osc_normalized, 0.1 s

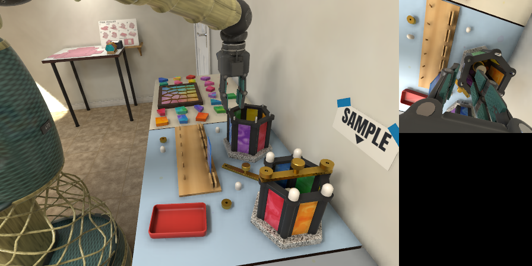R 809 -58 188, 0 0 -100, 100 0 0, 36. Camera 650 -689 480, 7 84 -53, 99 -11 -5

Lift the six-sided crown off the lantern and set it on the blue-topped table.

[0.000, -0.003, -0.032, 0.000, 0.000, 0.000, 0.35]
